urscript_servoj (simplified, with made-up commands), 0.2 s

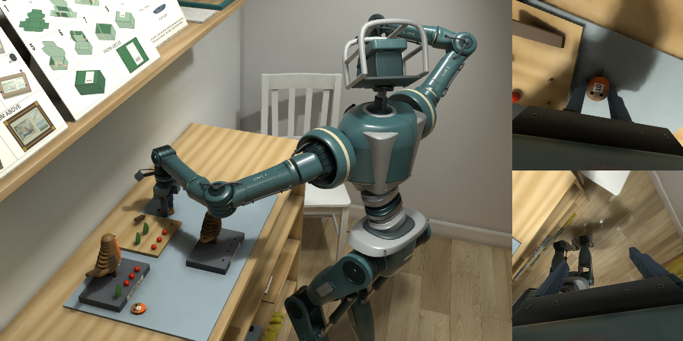R joints 4 123 30 119 -45 99 -139, 287 -302 1187, 0 0 -100, 0 -100 0, 110. L joints 52 63 -49 75 -108 92 42, 480 484 871, 0 0 -100, 59 -81 0, 38. Torso joints 384. Base. Camera -827 1312 1979, 62 -58 -53, -68 -74 2
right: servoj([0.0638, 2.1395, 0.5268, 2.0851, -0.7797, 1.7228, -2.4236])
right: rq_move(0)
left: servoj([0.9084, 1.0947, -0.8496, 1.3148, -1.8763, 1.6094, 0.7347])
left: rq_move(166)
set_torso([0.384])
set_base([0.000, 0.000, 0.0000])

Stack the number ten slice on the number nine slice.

right: servoj([0.0647, 2.1385, 0.5263, 2.0855, -0.7800, 1.7233, -2.4235])
left: servoj([0.9397, 1.1135, -0.8393, 1.3462, -1.8625, 1.6578, 0.7303])
left: rq_move(189)
set_base([0.000, 0.000, -0.0003])
